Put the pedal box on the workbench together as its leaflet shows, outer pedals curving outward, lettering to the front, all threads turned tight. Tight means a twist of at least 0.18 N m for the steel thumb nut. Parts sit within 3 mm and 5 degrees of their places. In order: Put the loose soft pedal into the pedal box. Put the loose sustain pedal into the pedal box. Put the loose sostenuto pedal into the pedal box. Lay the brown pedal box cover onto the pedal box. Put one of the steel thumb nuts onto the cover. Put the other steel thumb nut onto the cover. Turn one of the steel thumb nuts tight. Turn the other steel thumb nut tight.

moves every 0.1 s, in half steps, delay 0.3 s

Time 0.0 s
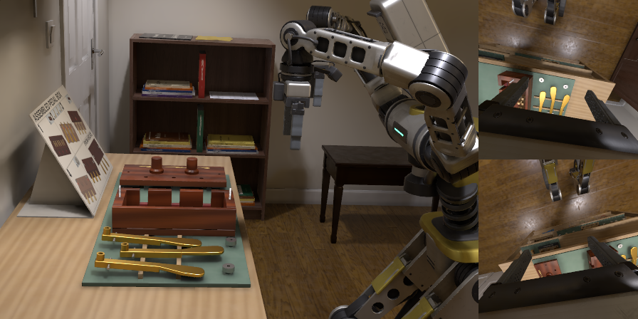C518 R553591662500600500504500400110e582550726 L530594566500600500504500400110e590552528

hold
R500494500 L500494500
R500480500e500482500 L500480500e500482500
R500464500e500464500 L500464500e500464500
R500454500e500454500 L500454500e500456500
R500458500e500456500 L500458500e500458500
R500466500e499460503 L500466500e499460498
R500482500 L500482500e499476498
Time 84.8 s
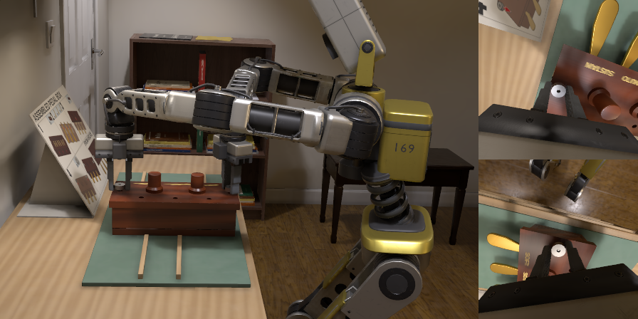C518 R500639611500600500543500409030e514578681 L433639606500600500600500508028e489579561

R500500500500608500500 L500500500500608500495
R500500500500608500495 L500500500500608500500
R500500500500608500495 L500500500500608500495e501504497
R500500500500608500504 L502500499500608500504
R500500500500608500500e505480496 L502500499500608500500
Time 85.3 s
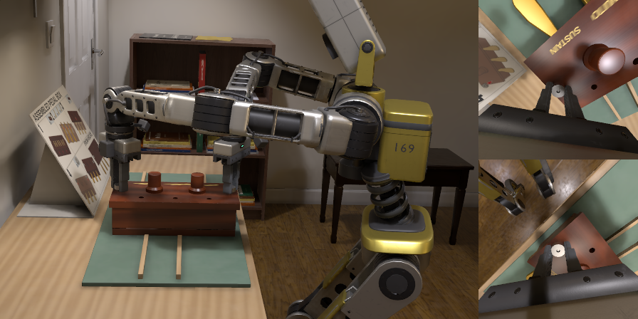C518 R500639611500600500447500415023e515573681 L433639606500600500560500420024e489580560

R500500500500608500500 L502500499500608500500
R500500500500608500500 L502500499498610501500e500500500
R500500500500608500500 L502500499498610501500
R500500500500608500500 L502500499500608500500
R500500500500608500500e508476491 L501500497500608500500e502500499
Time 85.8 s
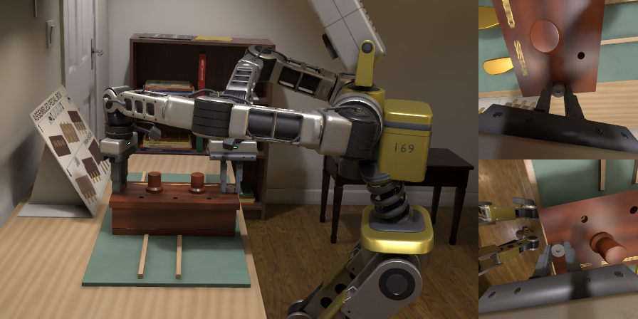C518 R500639611500600500400500499023e516569680 L433639606500600500465500406023e489582560

R500500500500608500500 L501500497498608501500
R500500500500608500500 L499500498498608501500
R500500500500608500500 L499500498500608500500
R500500500500608500500 L499500498500608500500e500500500
R500500500500608500500 L499500498501608502500
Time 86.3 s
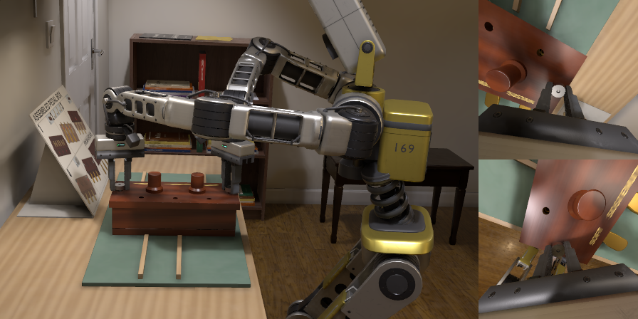C518 R500639611500600500445500584023e518563677 L433639606500600500402500479023e489582560

R500500500500608500500e514470485 L499500498501608502500
R500500500500608500500 L499500498498608501500
R500500500500608500500 L499500498498610501500
R500500500500610500500 L500500500500610500500e500500500
R500498500500604500500 L502500499500604500504
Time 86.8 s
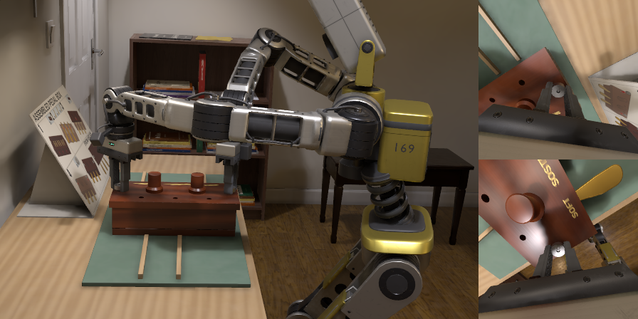C518 R500639611500600500540500591023e520556674 L433639606500600500429500571023e489583560

R500498500500566500504 L502500499500568500504
R500498500500526500504
hold
hold
L500500500500500500504
